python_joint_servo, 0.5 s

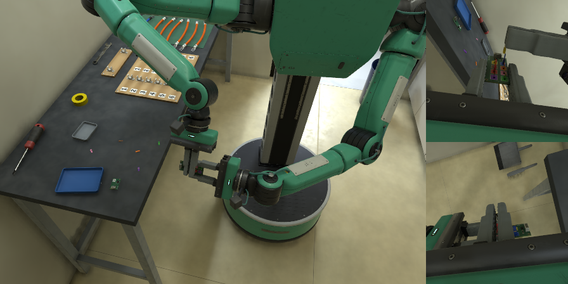R joints -51 115 37 129 -121 60 84, 529 -356 997, 48 -10 -87, -22 -98 -1, 4. L joints 38 -11 -54 68 -74 47 -17, 495 -349 962, -21 -98 -1, -49 10 87, 29. Torso joints 661. Camera 1005 -245 1679, -65 -7 -76, -10 99 0
right.servo_j([-0.893, 2.008, 0.649, 2.260, -2.104, 1.052, 1.469])
right.gripper.move(0.004)
left.servo_j([0.669, -0.198, -0.950, 1.187, -1.299, 0.829, -0.294])
left.gripper.move(0.029)
torso.move(0.661)

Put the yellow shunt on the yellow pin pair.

right.servo_j([-0.884, 1.936, 0.608, 2.271, -2.148, 1.043, 1.429])
right.gripper.move(0.006)
left.gripper.move(0.000)
